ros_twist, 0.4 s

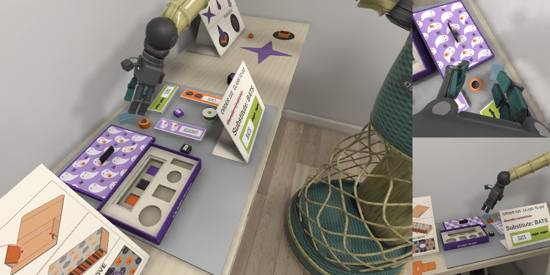R 923 -190 105, 49 15 -86, 29 -96 -1, 61. Base. Camera 760 438 561, -7 -70 -71, -99 12 -2

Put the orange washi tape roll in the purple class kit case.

twist: {linear: {x: 0.000, y: -0.001, z: -0.047}, angular: {x: 0.00, y: 0.00, z: 0.00}}
gripper: {position: 0.061}
cmd_vel: {linear: {x: 0.000, y: 0.000}, angular: {z: 0.000}}
